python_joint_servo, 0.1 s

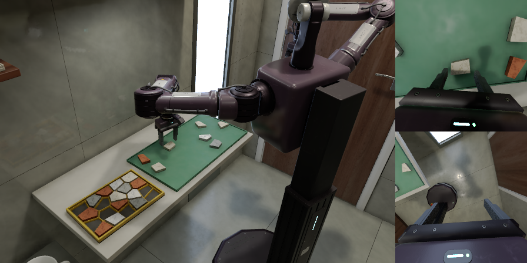R joints 8 133 6 123 -75 43 128, 355 -366 313, 0 0 -100, 0 -100 0, 110. L joints 86 55 -100 100 -77 -5 137, 466 276 47, 0 1 -100, -6 100 1, 63. Torso joints 752. Base. Camera -572 862 908, 67 -48 -56, -56 -82 3
right.servo_j([0.136, 2.321, 0.099, 2.143, -1.303, 0.747, 2.235])
right.gripper.move(0.110)
left.servo_j([1.506, 0.968, -1.752, 1.738, -1.347, -0.080, 2.398])
left.gripper.move(0.063)
torso.move(0.752)
base.move(0.000, 0.000, 0.000)

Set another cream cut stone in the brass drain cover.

right.servo_j([0.135, 2.321, 0.099, 2.142, -1.303, 0.747, 2.235])
left.servo_j([1.504, 0.957, -1.751, 1.731, -1.348, -0.079, 2.397])
